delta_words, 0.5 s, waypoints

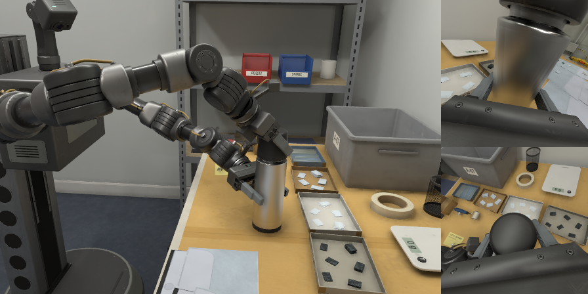R 142 297 813, 62 71 34, 48 0 -88, 71. L 137 427 798, 56 20 -80, -82 0 -57, 74. Camera 1275, 1 35 94, 100 -2 0

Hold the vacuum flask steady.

R right 2 near 8 tipaway 1 cw 38 close 14 L near 1 tipaway 0 close 17
